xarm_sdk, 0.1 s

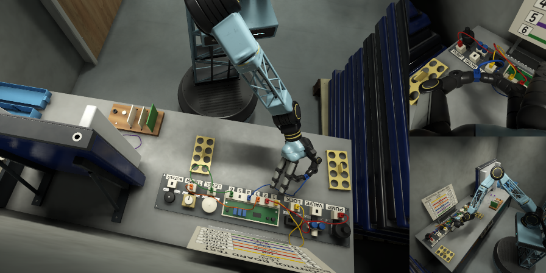R 847 190 162, 77 24 -60, 29 -96 -1, 7, tips 0 -18 157, 30 124 157, 0 13 159, -30 127 155. Base. Camera 993 -208 1140, -36 3 -93, 15 99 -3
arm.set_servo_cartesian([846.6, 189.8, 161.9, -179.4, -53.3, 16.4])
arm.set_gripper_position(40)
arm.move_thumb(0.0, -17.9, 157.1)
arm.move_index(30.3, 124.3, 157.4)
arm.move_middle(0.0, 12.5, 158.9)
arm.move_ring(-30.3, 126.6, 155.0)
base.move(0.0, 0.0, 0.0)

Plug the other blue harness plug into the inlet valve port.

arm.set_servo_cartesian([892.8, 206.4, 144.0, -179.6, -55.8, 2.0])
arm.set_gripper_position(0)
arm.move_thumb(0.0, -0.4, 147.0)
arm.move_index(30.3, 126.6, 155.5)
arm.move_middle(0.0, -14.5, 141.4)
base.move(-0.1, 0.0, 0.0)
